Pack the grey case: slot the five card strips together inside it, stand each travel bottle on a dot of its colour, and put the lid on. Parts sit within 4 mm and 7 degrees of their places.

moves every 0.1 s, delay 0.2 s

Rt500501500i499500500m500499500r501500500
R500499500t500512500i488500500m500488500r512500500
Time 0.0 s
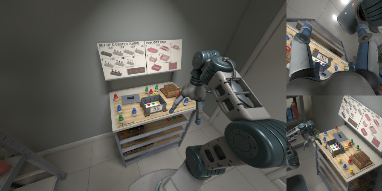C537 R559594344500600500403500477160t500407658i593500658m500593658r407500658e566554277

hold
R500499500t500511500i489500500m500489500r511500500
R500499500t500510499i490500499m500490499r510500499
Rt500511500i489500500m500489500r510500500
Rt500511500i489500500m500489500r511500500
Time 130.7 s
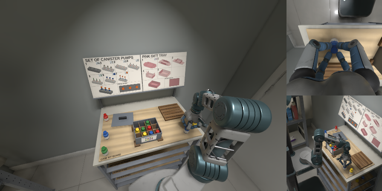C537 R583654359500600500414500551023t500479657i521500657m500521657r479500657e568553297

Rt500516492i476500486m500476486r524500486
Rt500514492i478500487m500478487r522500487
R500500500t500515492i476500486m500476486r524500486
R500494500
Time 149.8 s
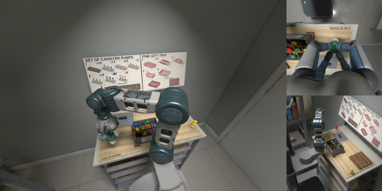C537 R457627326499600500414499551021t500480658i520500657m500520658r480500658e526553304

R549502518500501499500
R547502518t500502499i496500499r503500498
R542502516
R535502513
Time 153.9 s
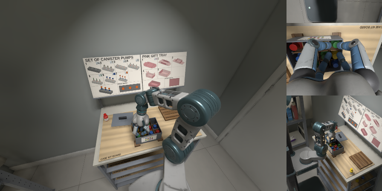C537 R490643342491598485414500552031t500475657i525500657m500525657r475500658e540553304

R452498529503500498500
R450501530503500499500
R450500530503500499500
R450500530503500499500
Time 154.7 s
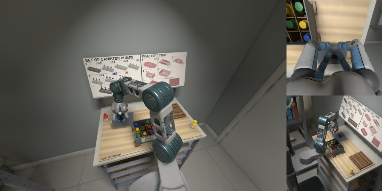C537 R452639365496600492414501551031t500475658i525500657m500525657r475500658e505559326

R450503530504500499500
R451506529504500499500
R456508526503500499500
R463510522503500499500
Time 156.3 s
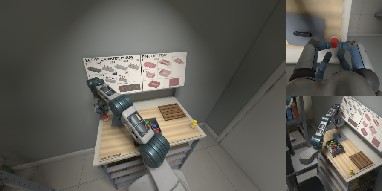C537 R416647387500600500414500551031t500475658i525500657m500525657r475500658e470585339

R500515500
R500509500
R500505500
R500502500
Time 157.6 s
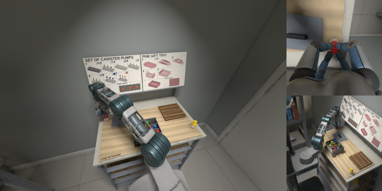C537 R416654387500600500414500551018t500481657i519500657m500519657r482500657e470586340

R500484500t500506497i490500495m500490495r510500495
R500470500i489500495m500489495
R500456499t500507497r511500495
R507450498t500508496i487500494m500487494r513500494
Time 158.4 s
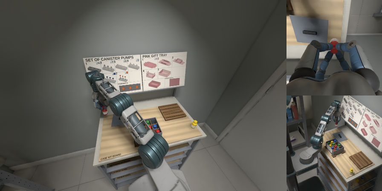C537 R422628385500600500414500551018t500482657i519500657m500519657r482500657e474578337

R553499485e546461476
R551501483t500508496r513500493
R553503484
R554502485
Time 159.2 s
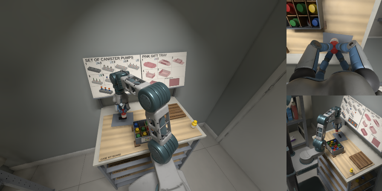C537 R466628373499600501414499551018t500482657i519500657m500519657r482500657e513555318

R550501485
R545501486
R538501489
R528501492
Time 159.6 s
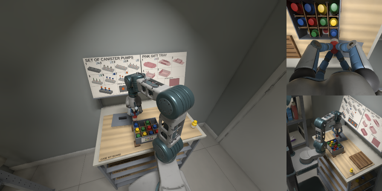C537 R487629367499600501414499551018t500482657i519500657m500519657r482500657e528553308

R518501495
R510500497
hold
hold
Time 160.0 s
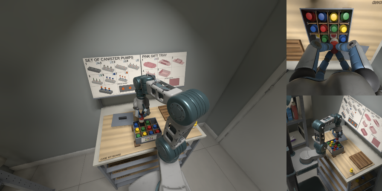C537 R496629364500600500414500551018t500482657i519500657m500519657r482500657e534553304

R500500500
hold
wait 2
R500508500
R500517500
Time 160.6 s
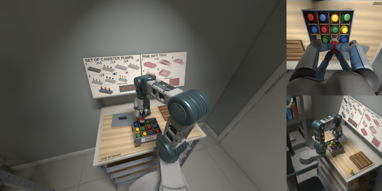C537 R496629364500600500414500551018t500482657i519500657m500519657r482500657e534553304

R500525499501500501500
R500528498503500501500
R501528496507500502500
R501526495509500503500
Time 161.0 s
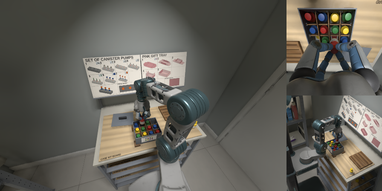C537 R496637364499600501414499551018t500482657i519500657m500519657r482500657e533553304

R502522495508500502500
R502519497506500501500
R500514498
R500510499
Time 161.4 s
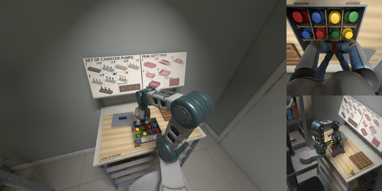C537 R496648362497599512414491551018t500482657i519500657m500519657r482500657e536553301

hold
hold
hold
R500500500t500506497i489500495m500489495r511500495
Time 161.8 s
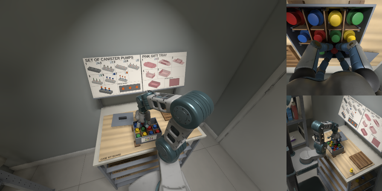C537 R496652362496599513414490551018t500482657i519500657m500519657r482500657e535553301

Rt500502499i496500498m500496498r504500498
Rt500499500i501500500m500501500r499500500
Rt500497500i503500500m500503500r497500500
Rt500497500i503500500m500504500r497500500
hold
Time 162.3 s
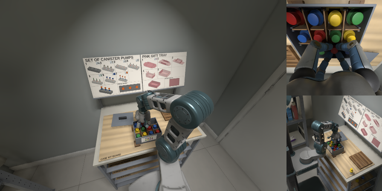C537 R496652362496599513414490551021t500480657i520500657m500520657r480500657e535553302

Rt500498500i502500500r498500500
Rr498500500
R500498500
R500488500
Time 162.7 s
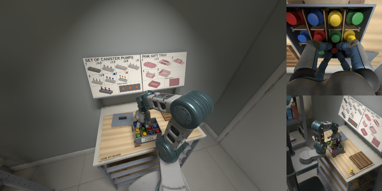C537 R496652362496599513414490551027t500477657i523500657m500523657r478500657e535553302

R501476500
R504463500499500500500t500499500
R511457501498500500500i501500500m500501500r499500500
R529468502
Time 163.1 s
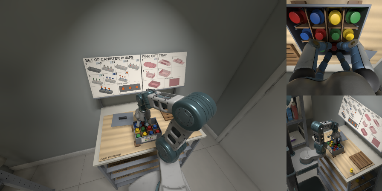C537 R497645362496599513414490551028t500477657i523500657m500524657r476500657e538553298

R547486503498500499500
R557497503497500499500
R558500504
R557500504498500499500
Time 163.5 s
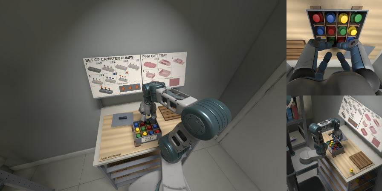C537 R511634363497599511414492551029t500476657i524500657m500524657r476500657e545554292

R557500503498500499500
R556500504498500499500
R557500504498501499500
R557500503
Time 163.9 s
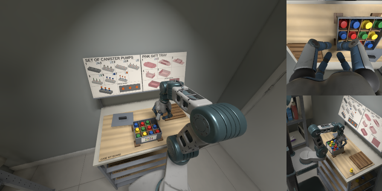C537 R535634365497600508414494551029t500476657i524500657m500524657r476500657e549554290

R557500503499500498500
R556500504498500498500
R556500504
R557501504498500499500
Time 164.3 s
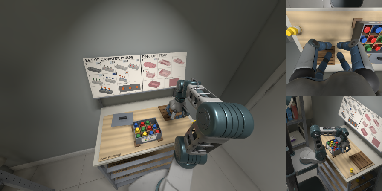C537 R559634366498600505414496551029t500476657i524500657m500524657r476500657e554553294

R556503503
R553509503499500499500
R550514503499501499500
R542518503498501498500
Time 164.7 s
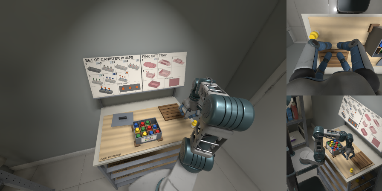C537 R583635368498600502414498551029t500476657i524500657m500524657r476500657e562553301

R532518503
R520514502
R511509500
R504504500
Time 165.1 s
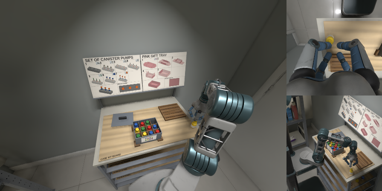C537 R600642369500600500414500552029t500476657i524500657m500524657r476500657e569555308

hold
R500500501
hold
hold
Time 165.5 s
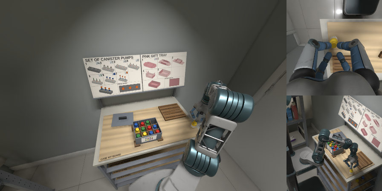C537 R602644369500600500414500552029t500476657i524500657m500524657r476500657e570555309

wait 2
R500507501
R501515502
R502519502
R501520501
R500516500
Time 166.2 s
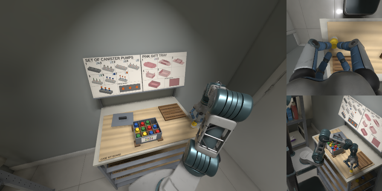C537 R602648370500600500414500552029t500476657i524500657m500524657r476500657e571556311

R500510500
R500504500
hold
R500500500
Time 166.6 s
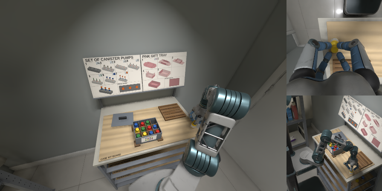C537 R602654370500600500414500552029t500476657i524500657m500524657r476500657e572556313

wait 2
Rt500504500i496500500m500496500r504500500
hold
Rr504500500
Ri497500499m500497499r504500499
Rt500510495i483500491m500483491r517500491
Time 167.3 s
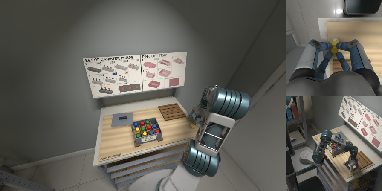C537 R602654370500600500414500552023t500479657i521500657m500521657r479500657e572556313

Rt500516491i474500485m500475485r525500485
Rt500515492i476500486m500477487r523500486
Rt500515492i475500486m500476486r524500486
R500494500t500517491i472500483m500473484r527500483
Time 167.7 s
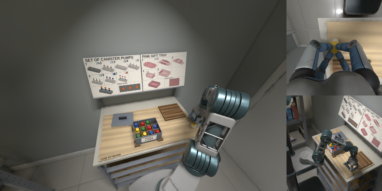C537 R602654370500600500414500552017t500482655i518500656m500518655r482500656e572556313

R500484500t500517490i471500482m500472482r528500482
R500470500t500518490i471500481m500471482r529500481
R499457500i470500481e496497487
R493451500t500521488i466500477m500467478r533500477
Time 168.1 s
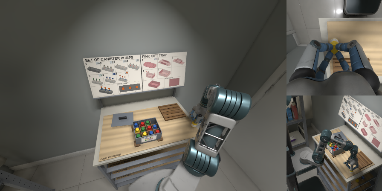C537 R602647370500600500414500552017t500482655i518500656m500518655r482500656e570555310

R482453500t500523485i463500473m500464474r536500473
R467464500
R454481501t500523486i464500473r536500474
R448494500t500523486i463500472m500464473r536500473
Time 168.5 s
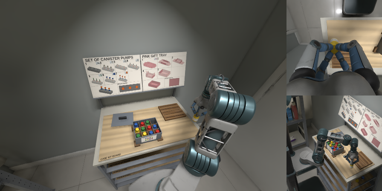C537 R595628370501600501414500552016t500482655i518500656m500518655r483500655e565554304

R445500500t500524485i462500471m500463472r537500472
R445501500
R445502500
R446502501499500501500
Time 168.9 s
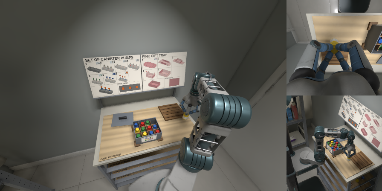C537 R572627370501600501414500552016t500483655i518500656m500518655r483500655e557553299

R446502501
R446502500
R445501500
R446501500
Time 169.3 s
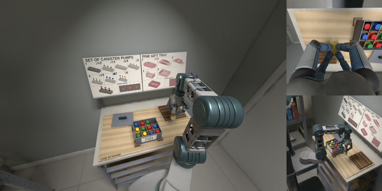C537 R549628370501600500414501552016t500483655i518500656m500518655r483500655e550553298

R447501500
R453502500
R461501500
R472501501
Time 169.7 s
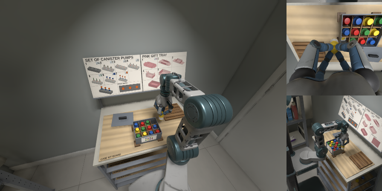C537 R527629370501600500414501552016t500483655i518500656m500518655r483500655e544553300

R482500500
R491500500
R496500500
hold
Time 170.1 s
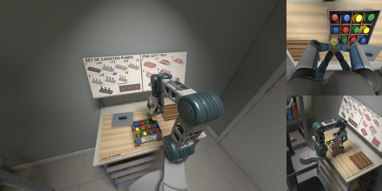C537 R518629370500600500414500552016t500483655i518500656m500518655r483500655e541553302

hold
hold
R501509500500500501500
R501518499
R501525498501500500500
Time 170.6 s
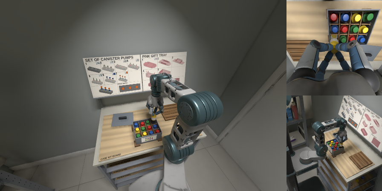C537 R518629370500600500414500552016t500483655i518500656m500518655r483500655e541553302

R499528498504499499500
R496527496508499496500
R496524494510500494500
R497520494510500494500
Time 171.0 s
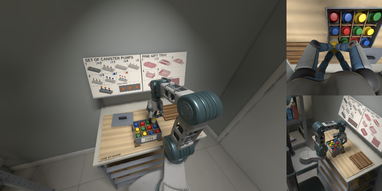C537 R518640369500600503414499551016t500483655i518500656m500518655r483500655e541553302

R498517495508500496500t500523486
R499513497504500498500
R500510499
R500506500
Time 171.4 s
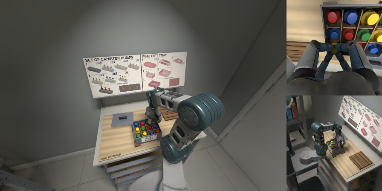C537 R517649367507598516414498551016t500483655i518500656m500518655r483500655e541553299

R500502499
hold
hold
Rt500518490i470500480m500471481r529500481
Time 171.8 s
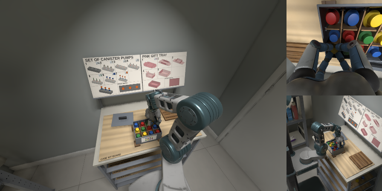C537 R517651367508598516414498551016t500483655i518500656m500518655r483500655e540553300

Rt500506497i489500495m500489495r511500495
Rt500499500i501500500m500501500r499500500
Rt500498500i502500500m500502500r498500500
hold
R500500500
R500498500
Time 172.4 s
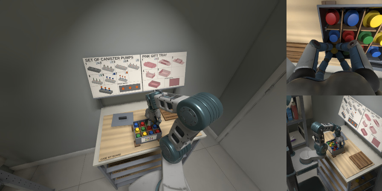C537 R517651367508598516414498551021t500480656i521500656m500521656r480500656e540553300

R500489500
R500481500500503500500
R499482501500513500500t500498501i502500501m500501501r498500501e501500500
R499488501499524500500t500497501i503500501m500503501r497500501
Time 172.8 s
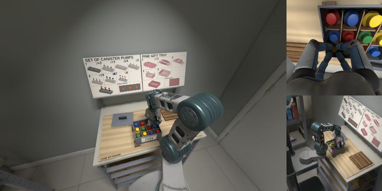C537 R517648367508598516414499551022t500480655i521500656m500521656r480500656e541553298

R500492501498530501500t500496501r496500501
R500492501498532502500t500497501i503500501m500503501r497500501
R500492500498531502500t500498501
R500492500499531501500
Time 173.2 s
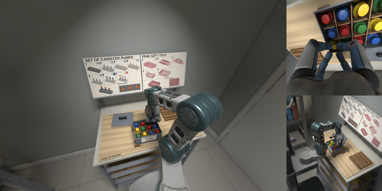C537 R517643367512599511437499578027t500477656i523500657m500523657r477500657e538553300

R500492501499531501500
R500492501499531502500r499500500
R501493500500531502500
R501493499500531502500
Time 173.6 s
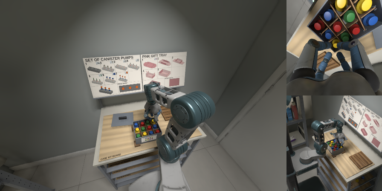C537 R517639367512599503478499598030t500475657i524500657m500524657r476500657e534553302

R502494499500531502500
R503495499500532502500
R503497499501532502500
R503497498501531502500
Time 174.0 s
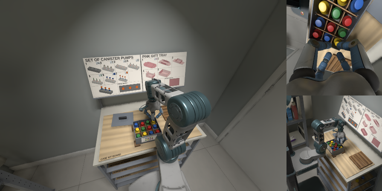C537 R517637367510600498524499597030t500475657i524500657m500524657r475500657e532553302

R504498498501531502500
R505499498501531502500
R505500497501531502500
R505500496502531501500
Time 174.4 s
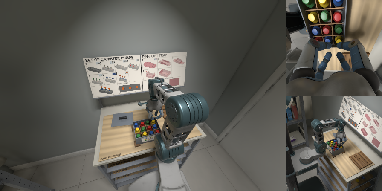C537 R519636366505600496565499576030t500475657i524500657m500524657r475500657e530553300

R506501496502531501500
R506502496502531501500
R506503496502531501500
R506503496502529501500
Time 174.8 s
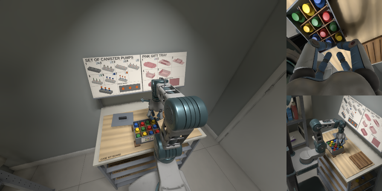C537 R521636365502600497592500539030t500475657i524500657m500524657r475500657e527553296

R505503496502525500500
R504502497501520500500
R503501498501514500500e501501497
R502501499501508500500
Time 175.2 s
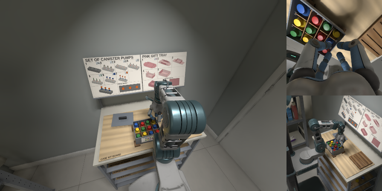C537 R523637363500600499600500500030t500475657i524500657m500524657r475500657e525554293

hold
R500500500500501500500
hold
hold
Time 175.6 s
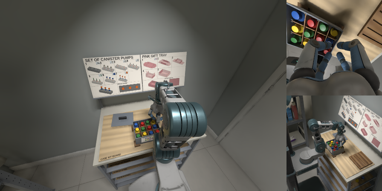C537 R524638363500600500599500490030t500475657i524500657m500524657r475500657e526554293

Rt500503501i500500501m500501501r500500501
Rt500515500i501500505m500497502r503500502
Rt500536495i501500508m500499507r501500507
Rt500548485i502500509m500501509r499500509
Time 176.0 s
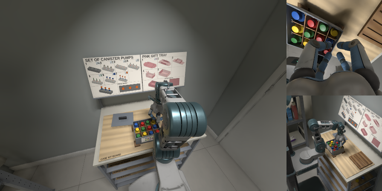C537 R524637363500600500599500490026t500479658i525500659m500524658r475500658e526554293

Rt500540483i499500505m500502508r499500508
Rt500522487i499500503
Ri498500501m500497500r500500501
Rt500503498i498500500m500498500r501500499
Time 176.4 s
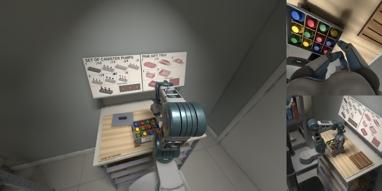C537 R524637363500600500599500490000t500521648i526500667m500532668r474500668e526554293

Rt500499500i492500493m500490492r504500494
Rt500491504i494500480m500485477r510500479
Rt500482508i497500463m500489462r505500464
Rt500481508i502500466m500493464r499500462
